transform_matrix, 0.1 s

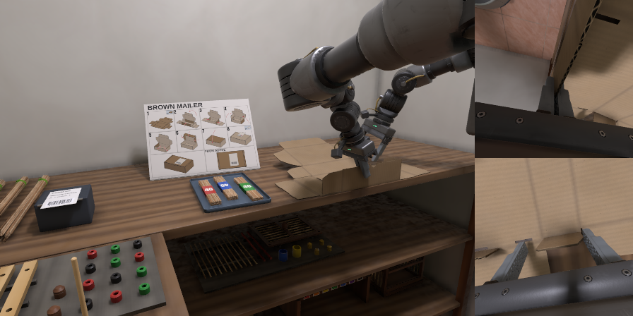R 689 -259 58, 23 31 -92, 97 -3 23, 88. L 535 -90 49, -3 -43 -90, 100 -6 0, 3. Base. Camera -121 651 362, 88 -40 -26, -43 -90 -4
right matrix: -0.046 0.973 0.228 0.689 0.951 -0.027 0.307 -0.259 0.305 0.231 -0.924 0.058; gripper: 0.088
left matrix: 0.057 0.998 -0.029 0.535 0.901 -0.064 -0.429 -0.090 -0.430 -0.001 -0.903 0.049; gripper: 0.003
base: 0.000 0.000 0.000

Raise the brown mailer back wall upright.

right matrix: -0.089 0.986 0.141 0.675 0.961 0.048 0.273 -0.260 0.262 0.159 -0.952 0.071; gripper: 0.087
left matrix: 0.054 0.998 -0.027 0.536 0.904 -0.060 -0.423 -0.089 -0.424 -0.002 -0.906 0.036; gripper: 0.000
